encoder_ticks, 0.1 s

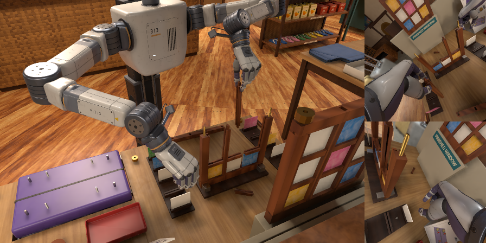R joints 88 57 -95 88 84 -47 8, 641 -298 152, 0 0 -100, 91 42 0, 9, tips 15 29 125, 15 64 126, 6 43 74, -10 40 66, -22 40 59. L joints 104 41 -93 121 68 -71 71, 507 64 269, 0 -7 -100, -96 27 -2, 5, tips 15 -32 124, 16 -58 126, 6 -45 63, -10 -43 56, -22 -41 51. Torso joints 712. Base. Camera 1019 -579 719, -64 48 -60, 61 79 -3
3049,2701,972,3052,3005,1512,2144,9,15,29,125,15,64,126,6,43,74,-10,40,66,-22,40,59,3234,2510,988,3419,2825,1238,2854,5,15,-32,124,16,-58,126,6,-45,63,-10,-43,56,-22,-41,51,712,0,0,2048

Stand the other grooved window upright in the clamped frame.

3049,2701,972,3051,3006,1511,2143,9,15,30,125,14,63,125,6,43,75,-10,40,65,-22,40,59,3240,2454,1008,3309,2864,1272,2816,0,16,-40,122,17,-51,123,6,-45,63,-10,-43,55,-21,-42,52,711,0,0,2048
